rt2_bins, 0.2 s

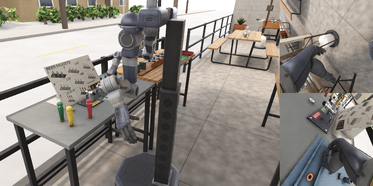R 443 -353 11, 0 -3 -100, 21 98 -3, 4, tips 18 33 106, 18 59 108, 7 44 65, -10 41 58, -22 41 53. L -28 462 138, -58 -43 -69, 5 -87 49, 96, tips 15 12 123, 21 -106 124, 4 -106 125, -13 -107 122, -28 -104 102. Base. Camera -269 1202 682, 26 -87 -42, -96 -30 3

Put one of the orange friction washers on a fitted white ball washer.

0 128 128 132 128 128 128 255 128 128 128 128 128 128 128 128 128 128 129 128 128 129 127 128 128 128 128 128 128 0 128 128 128 128 128 128 128 128 128 128 128 128 128 128 128 128 128 128
